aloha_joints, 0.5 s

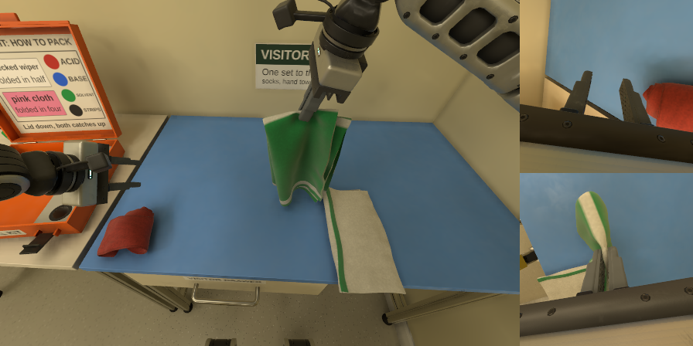R joints 86 33 -64 103 85 -99 -20, 460 -85 1087, 21 20 -96, 98 -5 20, 7. L joints 79 88 -97 129 57 -36 -43, 428 284 949, 64 -29 -72, -74 3 -67, 38. Torso joints 423. Base. Head 0 48. Camera 119 0 1295, 67 0 -74, 0 -100 0
[1.377, 1.543, -1.688, 2.260, 0.988, -0.621, -0.749, 0.35, 1.501, 0.569, -1.111, 1.806, 1.480, -1.729, -0.344, 0.07, 0.423, 0.000, 0.000, 0.000, 0.000, 0.837]

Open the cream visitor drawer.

[1.377, 1.547, -1.688, 2.265, 0.986, -0.621, -0.748, 0.35, 1.505, 0.568, -1.114, 1.814, 1.476, -1.732, -0.346, 0.04, 0.423, -0.045, 0.000, 0.000, 0.000, 0.837]
